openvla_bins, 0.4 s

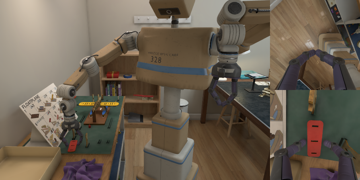R -348 299 1143, 1 95 31, 99 -5 13, 45, tips 0 -32 145, 0 30 145. L 313 45 735, 1 95 31, -85 -16 50, 0, tips 0 9 145, 0 -5 146. Base. Camera 667, -1 -95 -31

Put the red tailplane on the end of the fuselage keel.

128 128 128 128 130 128 97 128 126 129 128 131 129 128 128 128 128 128 128 0 128 128 128 128 128 128 128 128 128
